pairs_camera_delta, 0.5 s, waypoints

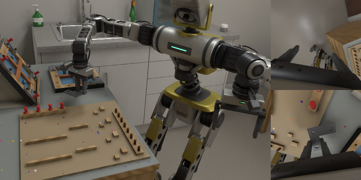R -252 3 1286, -5 89 44, -84 -28 47, 29. L 303 121 843, -5 89 45, -95 -18 24, 110. Base. Camera 671, 6 -89 -45

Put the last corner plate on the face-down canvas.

R: position x=-83 y=-54 z=+98 rotation rx=-1.1 ry=+22.9 rz=+11.8 grip=-29 | L: position x=+0 y=+0 z=+0 | base forward=+0 left=+0 turn_left=+0.0
